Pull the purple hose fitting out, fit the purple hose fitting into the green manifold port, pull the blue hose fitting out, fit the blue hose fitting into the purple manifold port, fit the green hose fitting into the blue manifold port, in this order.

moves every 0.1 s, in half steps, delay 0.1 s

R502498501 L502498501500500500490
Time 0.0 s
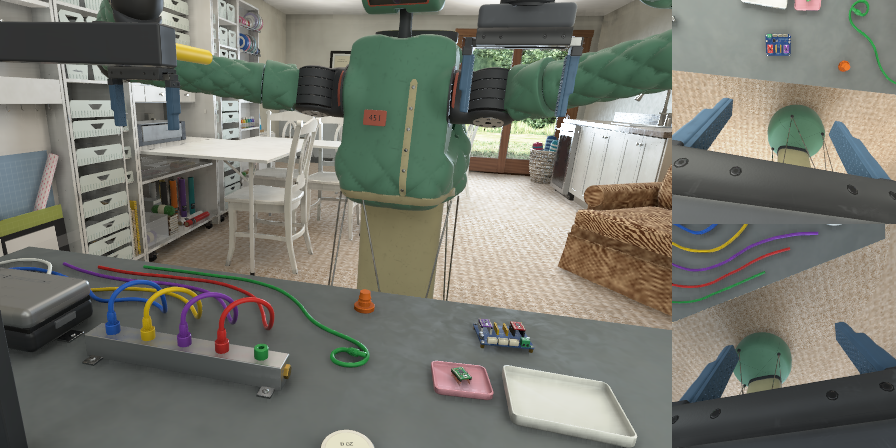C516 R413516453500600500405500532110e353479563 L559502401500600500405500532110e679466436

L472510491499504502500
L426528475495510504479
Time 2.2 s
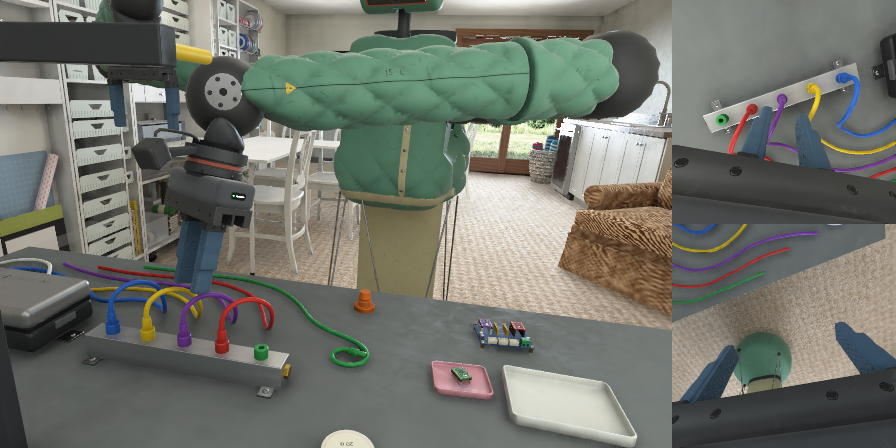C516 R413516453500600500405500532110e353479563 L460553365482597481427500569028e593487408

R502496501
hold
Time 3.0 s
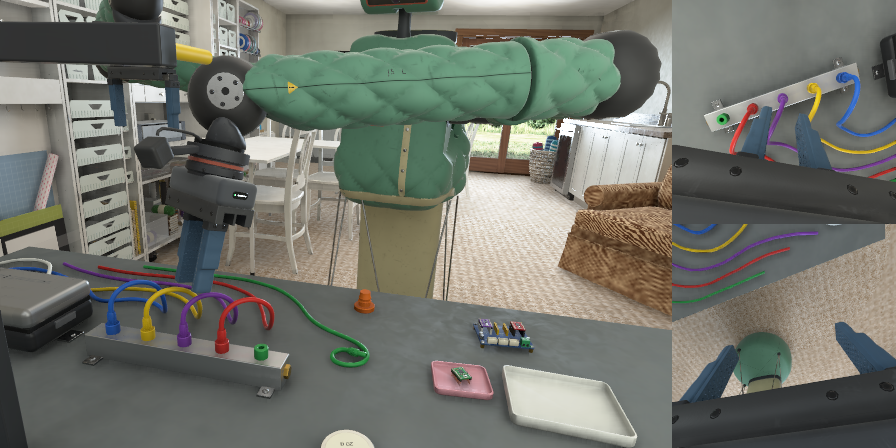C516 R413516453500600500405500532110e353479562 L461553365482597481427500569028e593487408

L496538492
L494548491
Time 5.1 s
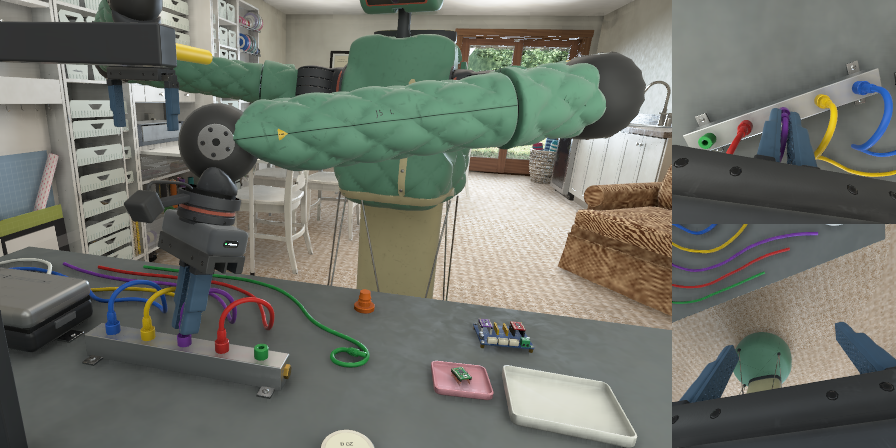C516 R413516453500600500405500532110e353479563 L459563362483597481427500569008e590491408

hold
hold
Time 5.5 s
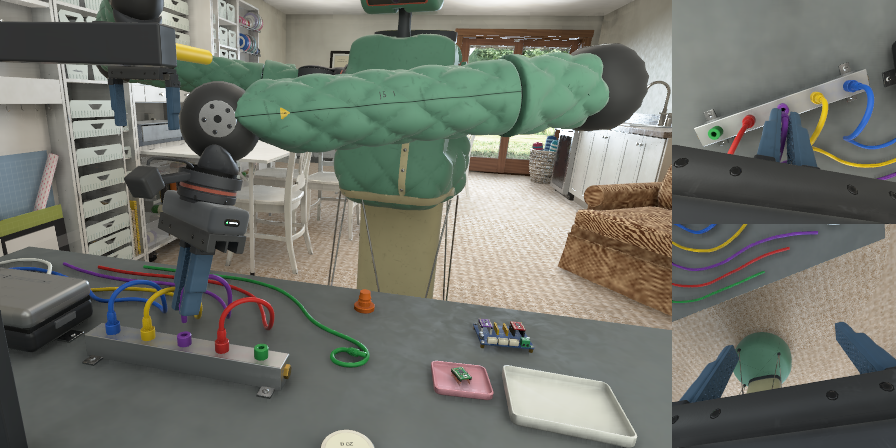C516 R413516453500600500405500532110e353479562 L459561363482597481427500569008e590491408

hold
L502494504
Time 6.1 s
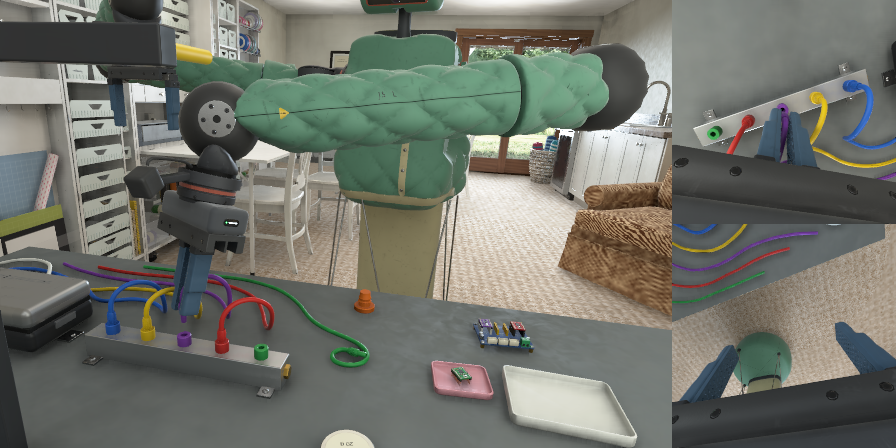C516 R413516453500600500405500532110e353479563 L459560363482597481427500569008e590491408

L525422496500466500500e500460503
L552432491500450500500e516460502
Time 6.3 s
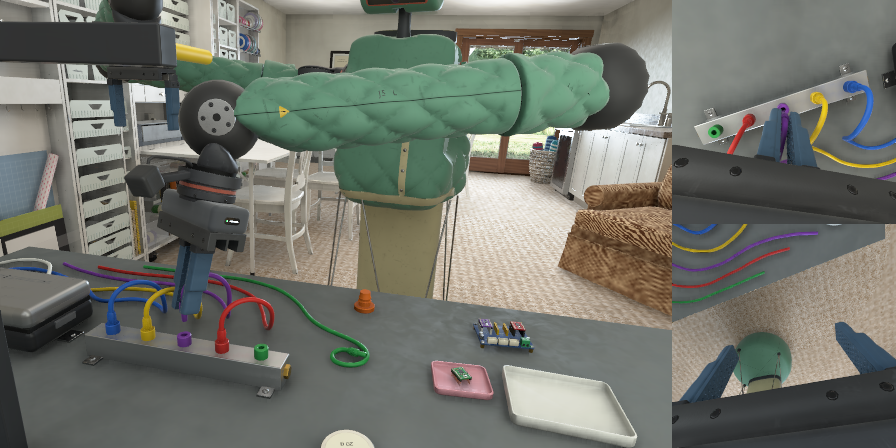C516 R413516453500600500405500532110e353479563 L460554362484597480422500562008e592485408

L578472486500440500500e534482501
L589496481500434500500e540498500
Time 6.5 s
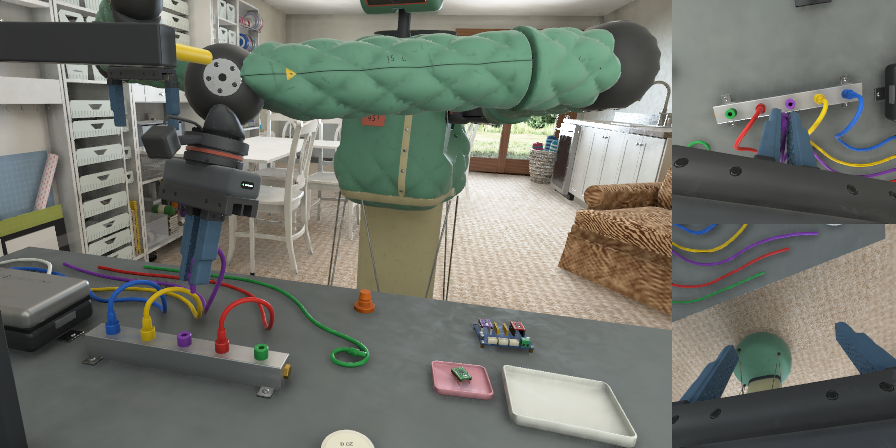C516 R413516453500600500405500532110e353479563 L467549361489597477411500545008e597482408

L585514483500436500500e528506499
L559546491500446500500e511524498
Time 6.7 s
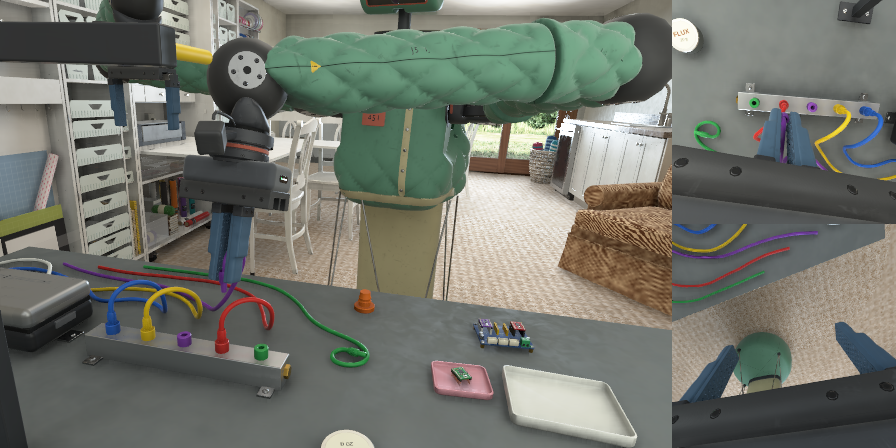C516 R413516453500600500405500532110e353479563 L476549359494597474402500522008e602482408

L531570495500460500500e490540497
L512560501501480498500
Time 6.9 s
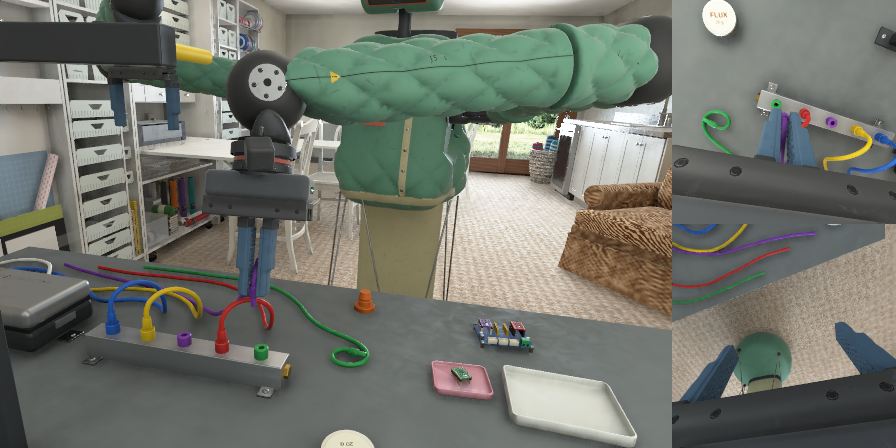C516 R413516453500600500405500532110e353479563 L482558358500597474400500500008e603485407

L504530501
L503506502
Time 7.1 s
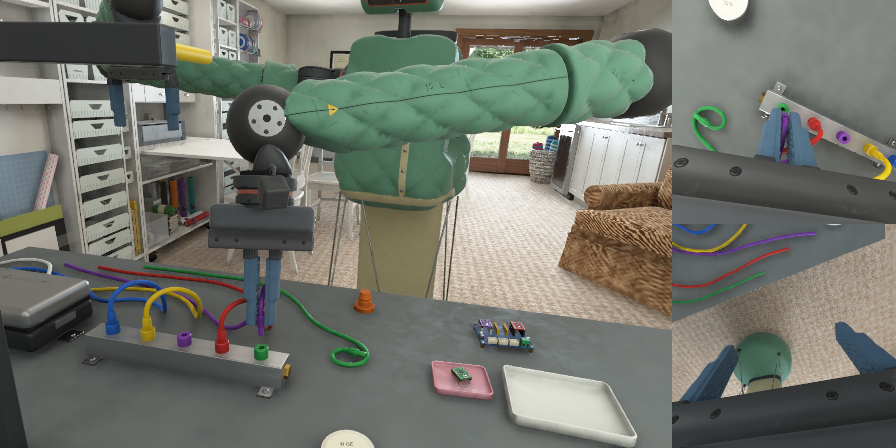C516 R413516453500600500405500532110e353479563 L482562358501597474400501497008e602487407

L503498502499500502500
hold
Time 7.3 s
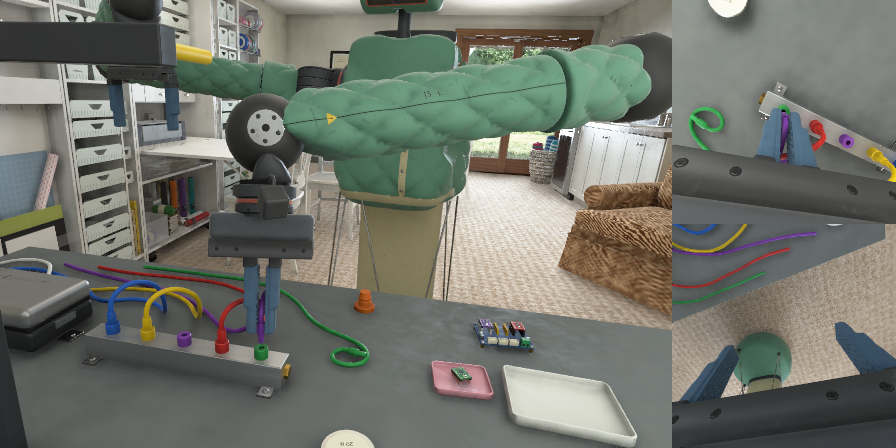C516 R413516453500600500405500532110e353479563 L482563358501597474400500497008e603487407

L502498501
hold
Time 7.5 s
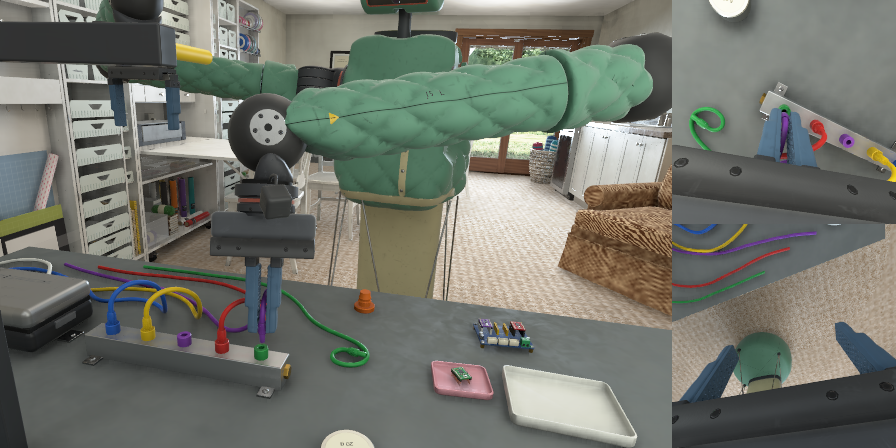C516 R413516453500600500405500532110e353479563 L483562358501597474400500497008e603487407

hold
hold
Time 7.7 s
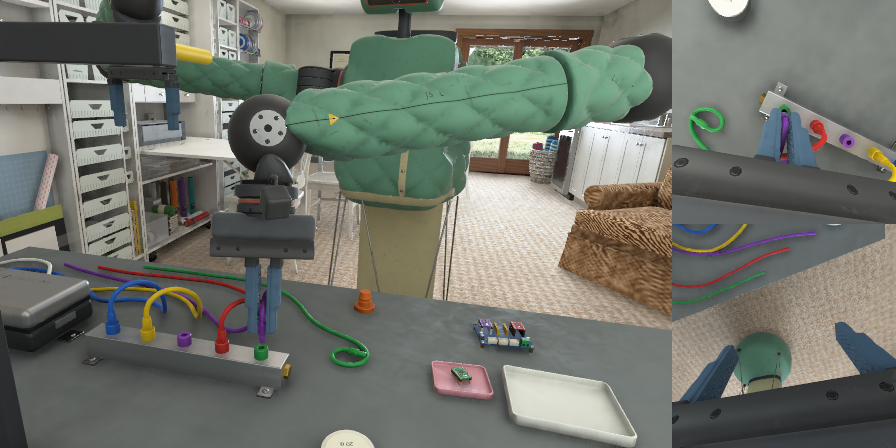C516 R413516453500600500405500532110e353479563 L482563358501597474400500497008e602487407

L502498501
hold
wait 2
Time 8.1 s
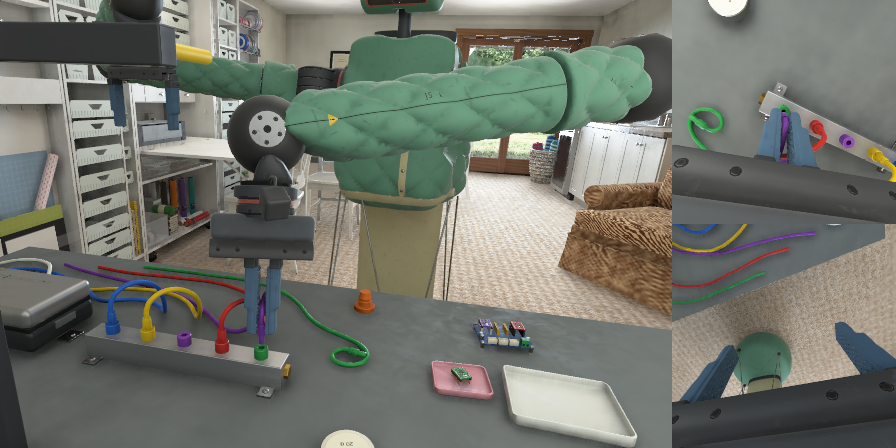C516 R413516453500600500405500532110e353479563 L482563358501597474400500497008e602487407

L501500498
L501502498
L503506500
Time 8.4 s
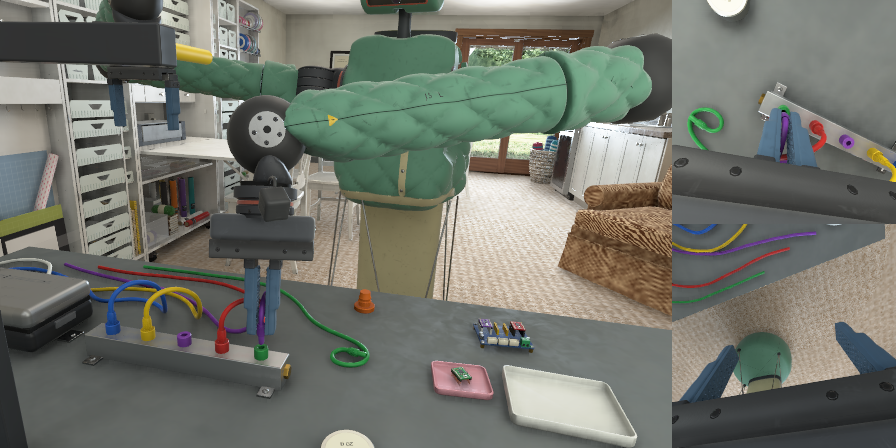C516 R413516453500600500405500532110e353479563 L482563358501597474400500497008e602488407

L503508502
L502504501
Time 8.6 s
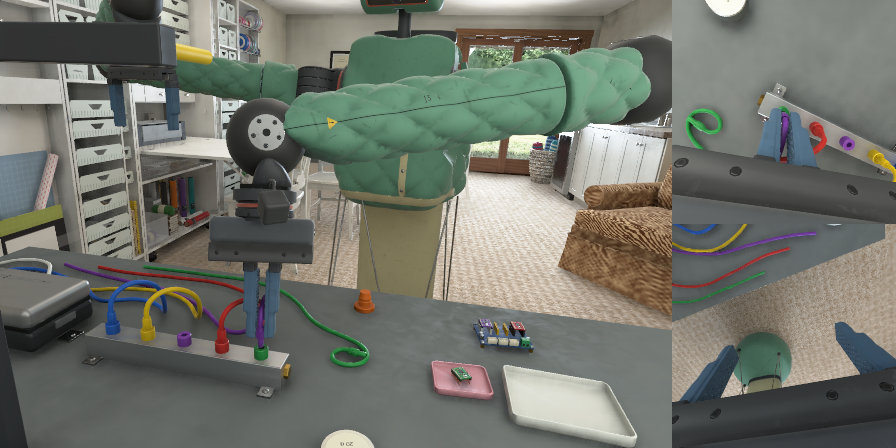C516 R413516453500600500405500532110e353479563 L482564358501597474400500497008e602488407

L502502501
hold
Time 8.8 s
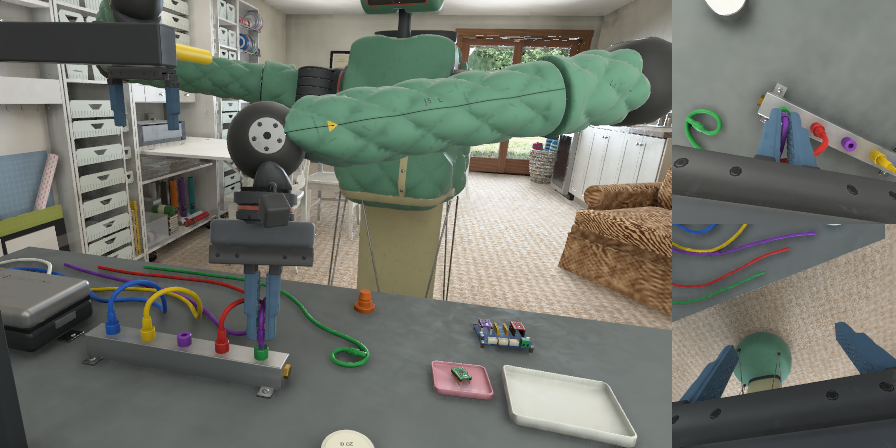C516 R413516453500600500405500532110e353479563 L482565358501596474400500497008e602489407

hold
L502508501
L502514501
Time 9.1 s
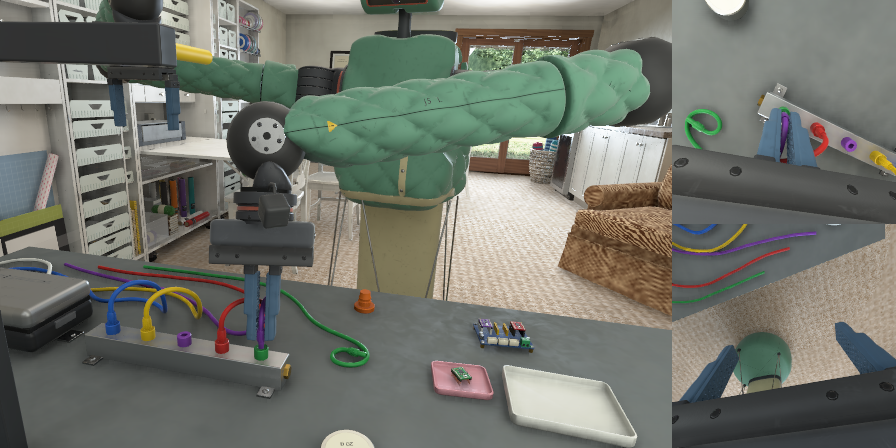C516 R413516453500600500405500532110e353479563 L482565358501596474400500497008e602489407

L502520501
L502522501
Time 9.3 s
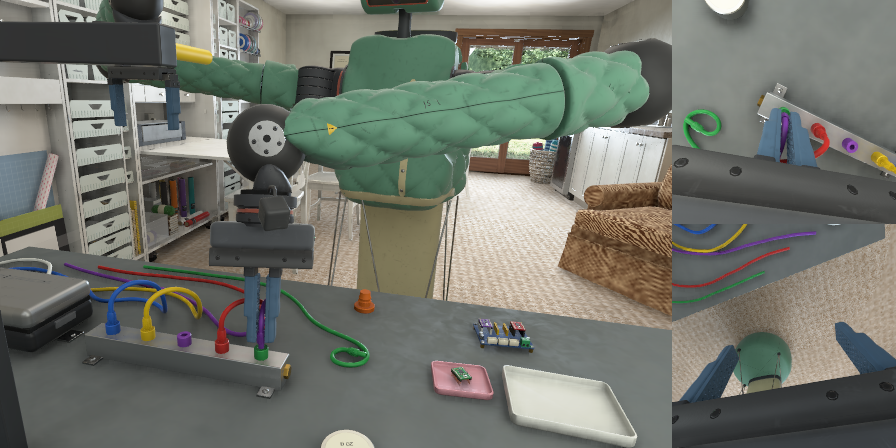C516 R413516453500600500405500532110e353479562 L482566358501596473400500497008e602489407

L502522501
hold
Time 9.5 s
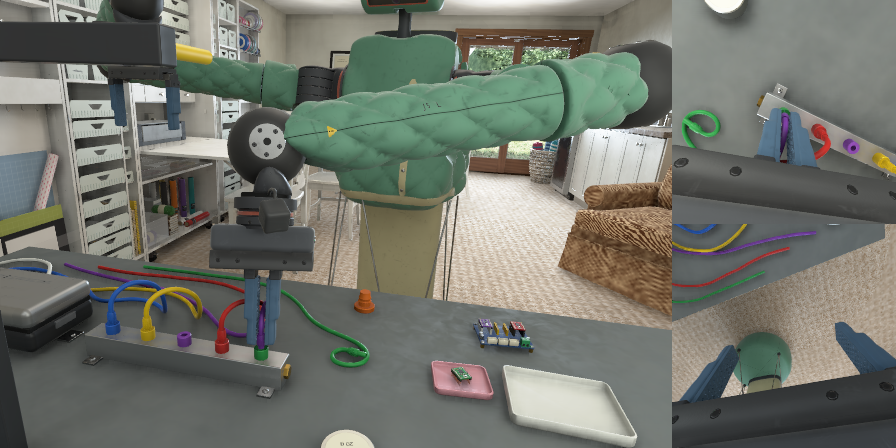C516 R413516453500600500405500532110e353479562 L482567358501596473400500497008e602490407

L502504501
L502496501
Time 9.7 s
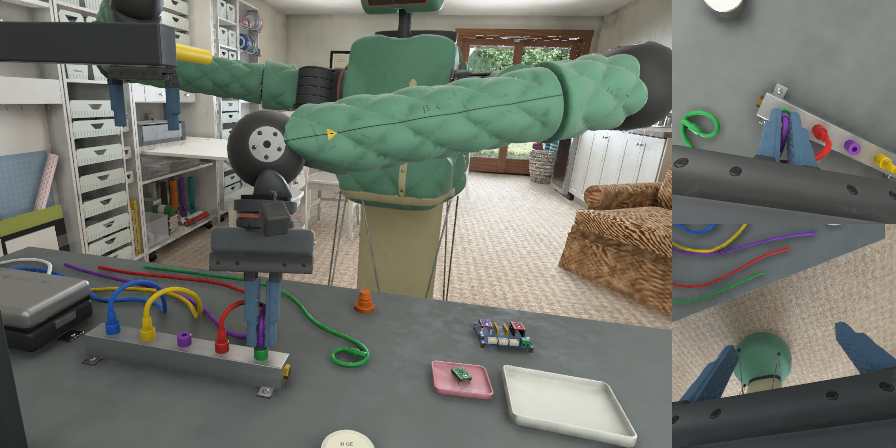C516 R413516453500600500405500532110e353479562 L482567358501596473400500497008e602490407

L502494501
hold
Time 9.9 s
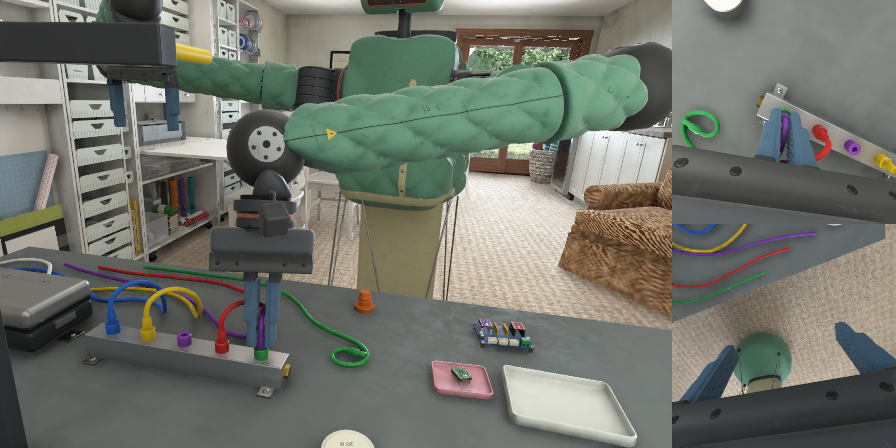C516 R413516453500600500405500532110e353479562 L482567358501597474400500497008e602490407

hold
L502494501500500500520
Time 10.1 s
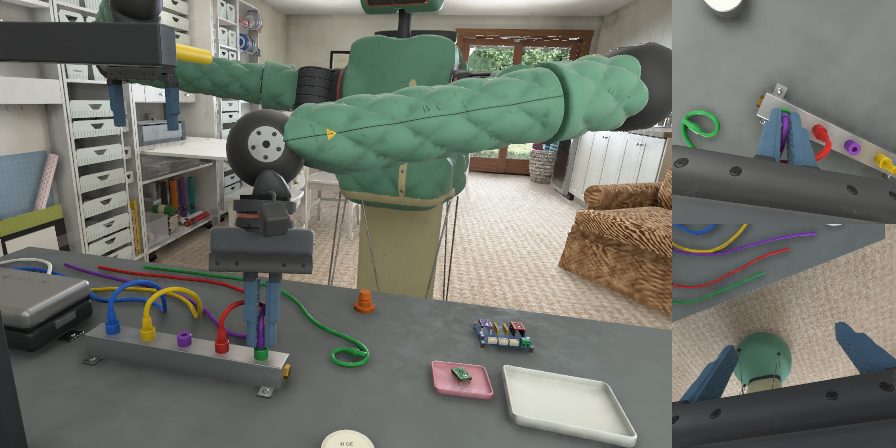C516 R413516453500600500405500532110e353479563 L482567358501597474400500497008e602490407

Le483502500
hold
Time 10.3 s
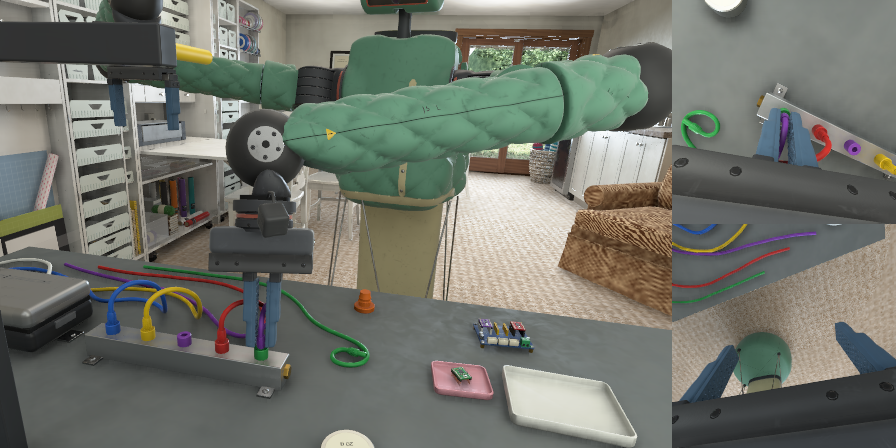C516 R413516453500600500405500532110e353479563 L482566358501597474400501497028e601489407

hold
L503476502
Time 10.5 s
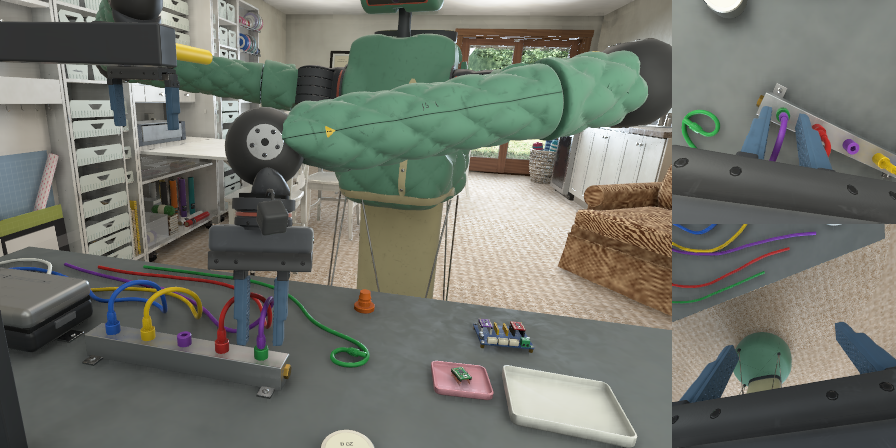C516 R413516453500600500405500532110e352479563 L482566358501597474400501497028e601489407

L500436503499502502500
L477420508499510502500e476472502
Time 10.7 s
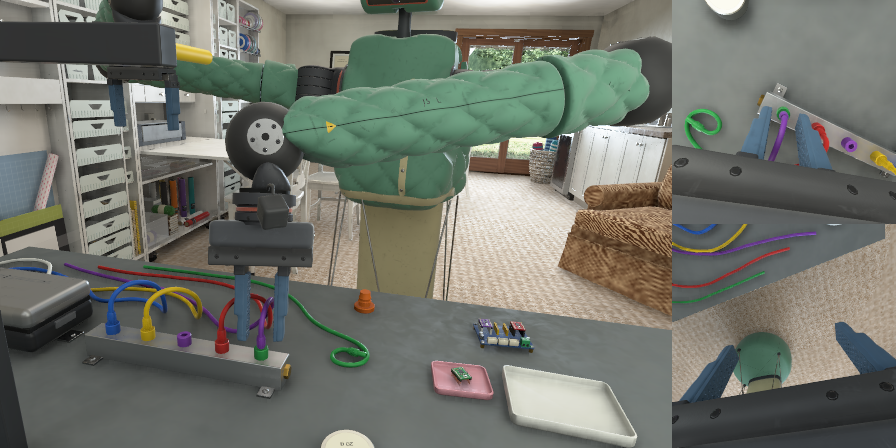C516 R413516453500600500405500532110e353479563 L481558358500596474400500499028e602487407

L437438521500524500500e439482502
L401464529501538498500e410500503
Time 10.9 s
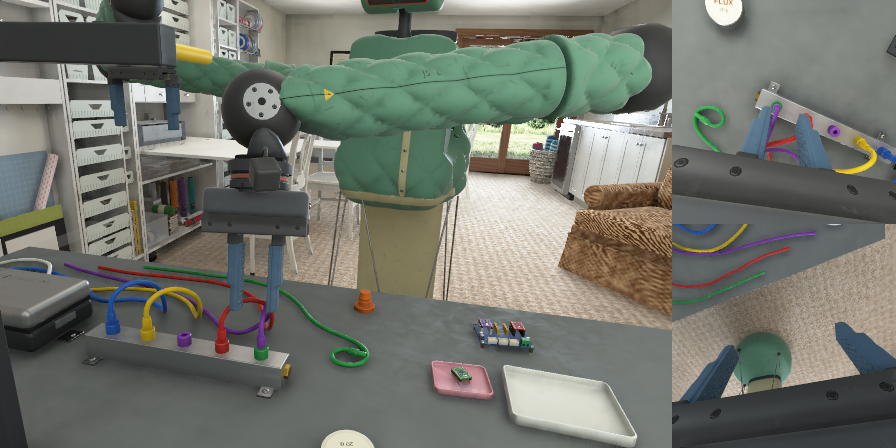C516 R413516453500600500405500532110e352479563 L473552360497597474401500510028e598483408

L389486532500546500500e402512505
R503498500 L386496533500548500500e401520509
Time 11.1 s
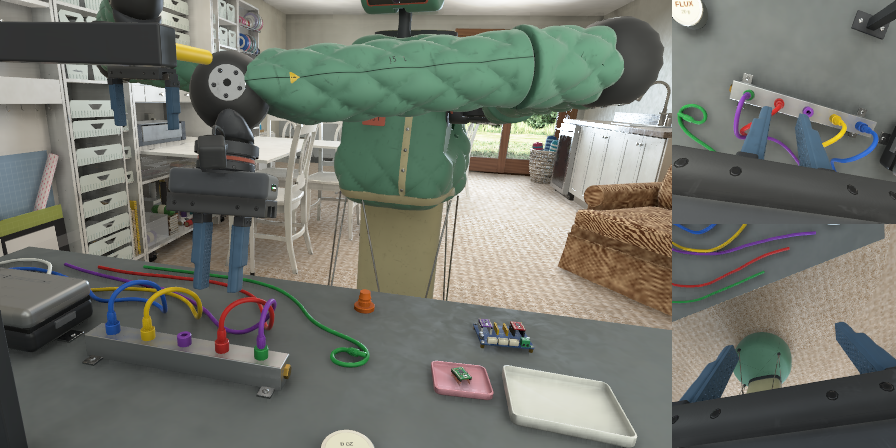C516 R413516453500600500405500532110e353479563 L463552363494597475403500524028e588483408

L389498532500548500500e400522513
L397512528499542502500e399530515
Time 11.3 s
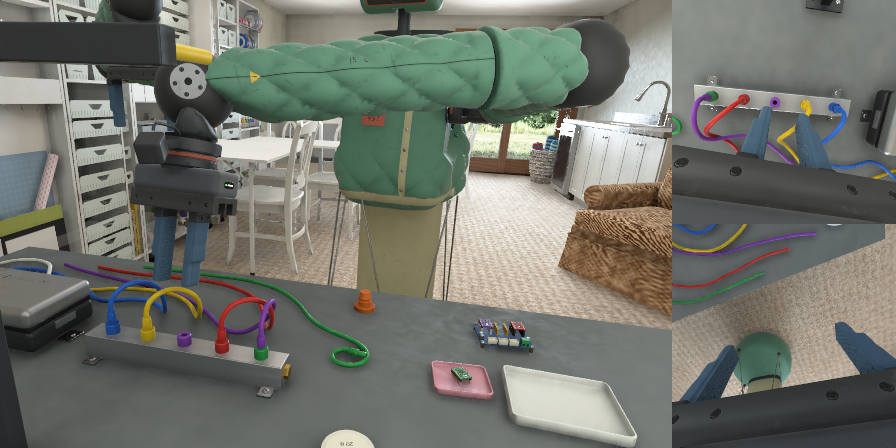C516 R413516453500600500405500532110e353479562 L447552367489597477410501544028e579484409

L411534519499534502500e408542517
L434552508499522502500
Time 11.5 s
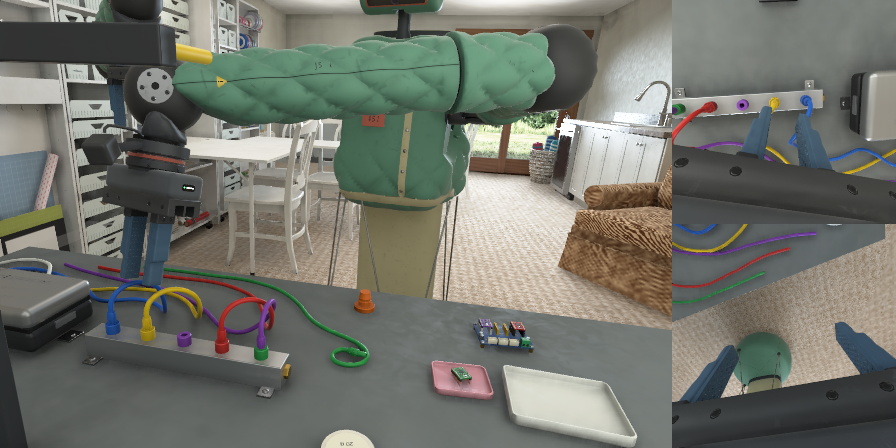C516 R413516453500600500405500532110e353479562 L440556368487597478415500553028e570487411

R503498500 L468556499499510502500
L492544494
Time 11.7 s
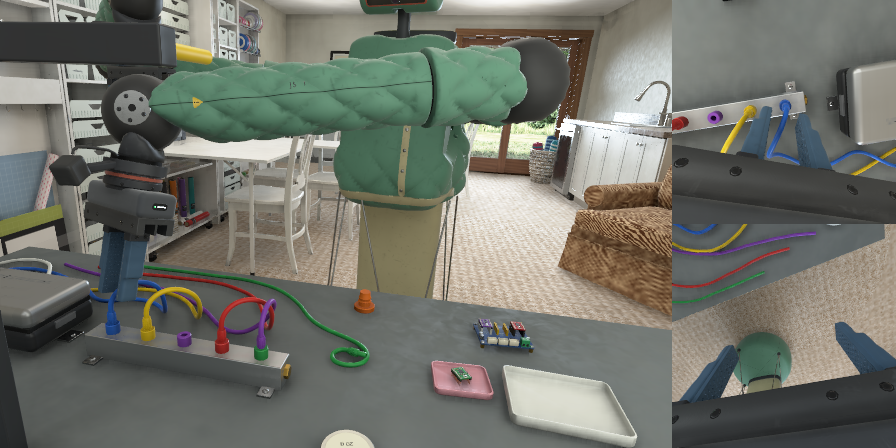C516 R413516453500600500405500532110e353479562 L435562368486597479417501556028e566492412

L502526494
L503512500499498502472
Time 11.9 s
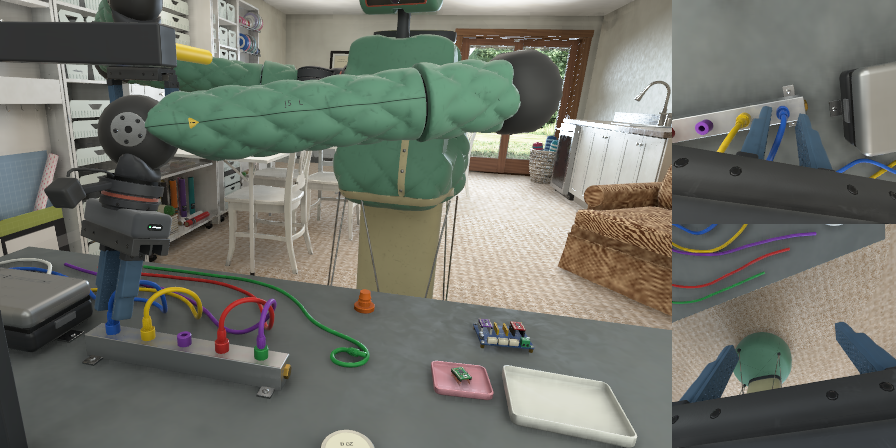C516 R413516453500600500405500532110e353479562 L435566367486597479417500556028e565494412

hold
L502498501500500500500
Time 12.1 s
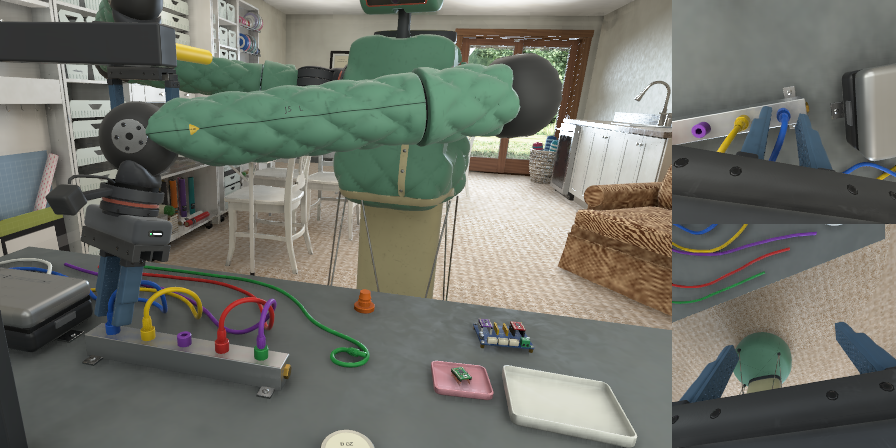C516 R413516453500600500405500532110e353479562 L435566368486597478417500556010e565494412

hold
hold
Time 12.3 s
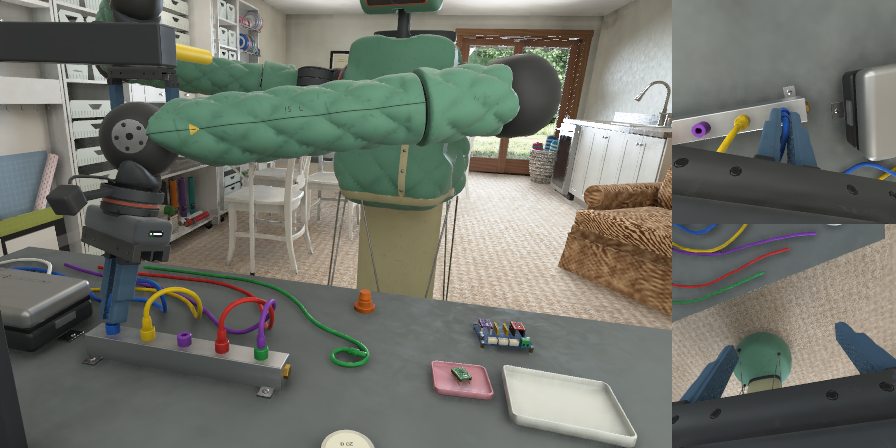C516 R413516453500600500405500532110e353479562 L435566367486597478417500556008e565494412

R503496502
hold
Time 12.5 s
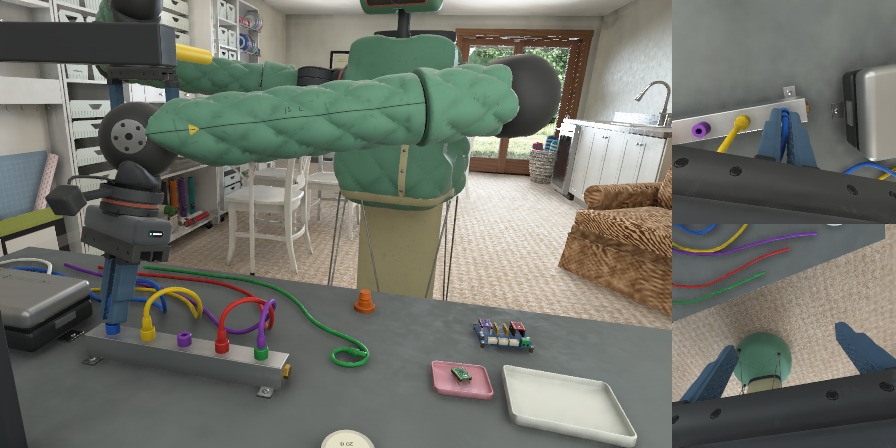C516 R413516453500600500405500532110e353479562 L435566367486597479417500556008e565494412

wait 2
L502490501
L502482501
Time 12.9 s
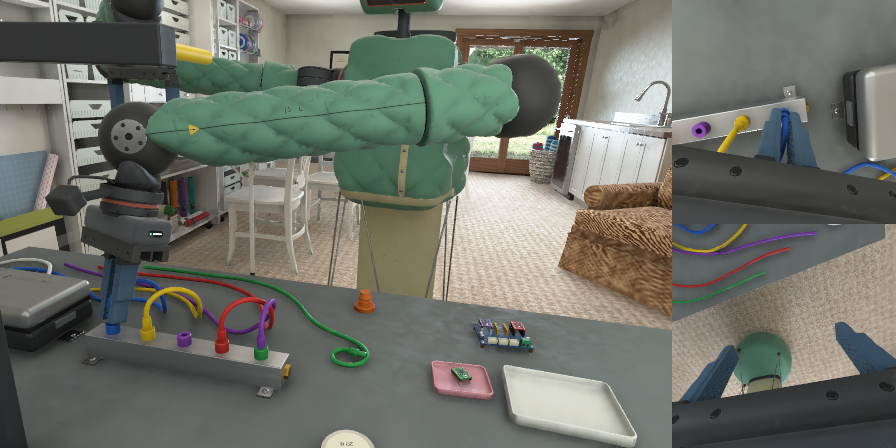C516 R413516453500600500405500532110e353479562 L435566367486597479417500556008e565494412

L502466501
R503496502 L502454501e489486504
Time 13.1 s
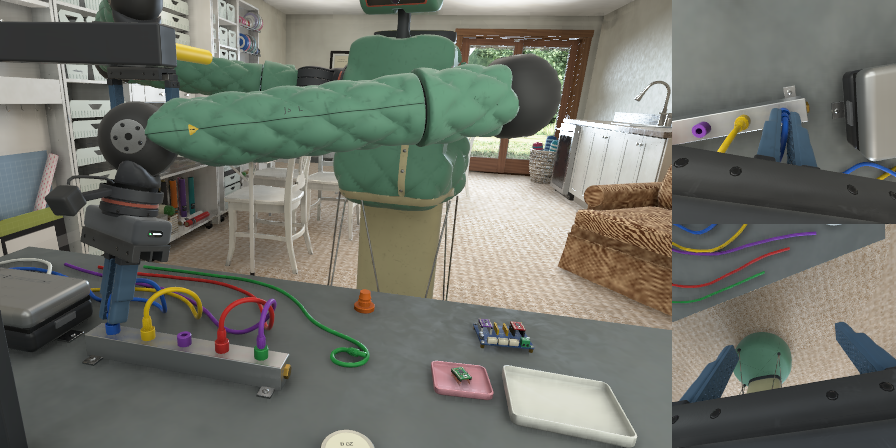C516 R413516453500600500405500532110e353479562 L435566367486597479417500556008e565494412

L502460501
hold
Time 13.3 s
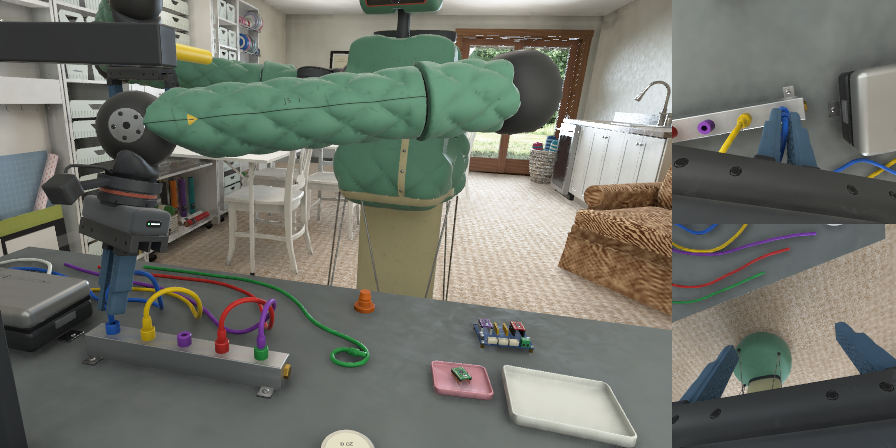C516 R413516453500600500405500532110e353478563 L435560367485597478417500556008e566490412

hold
hold
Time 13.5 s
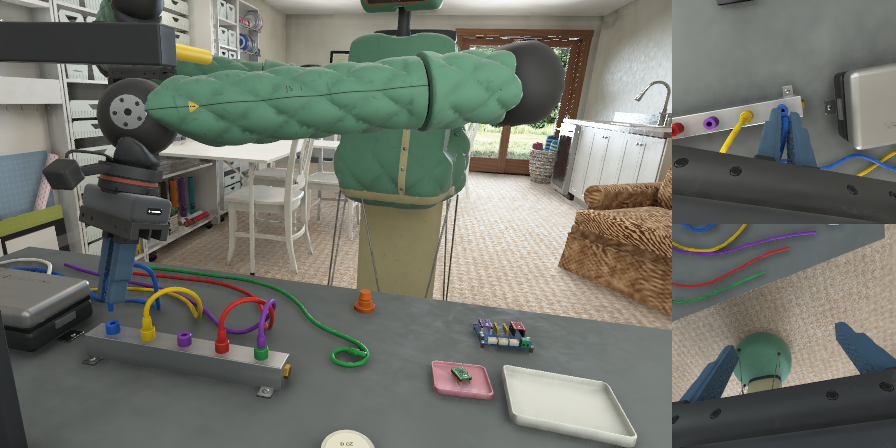C516 R413516453500600500405500532110e353479562 L435560368486597478417500556008e565491412

hold
L502494504
